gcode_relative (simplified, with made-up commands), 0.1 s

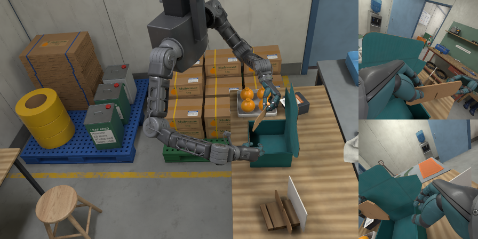R 534 -338 1116, -11 84 -53, 99 6 -11, 18, tips 15 30 124, 24 64 125, 7 63 125, -10 40 66. L 509 -126 1155, -7 -83 -55, -100 5 5, 0, tips 15 -40 125, 23 -55 125, 6 -54 125, -10 -42 57. Base. Camera 860 -1213 2227, -46 55 -69, 85 51 -15

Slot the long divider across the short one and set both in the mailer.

T1 G91 G1 X4.6 Y-3.3 Z-5.1 A-3.3 B-1.5 C1.5 S18.0
T2 G91 G1 X1.8 Y1.5 Z3.1 A3.3 B-1.0 C-0.6 S0.4
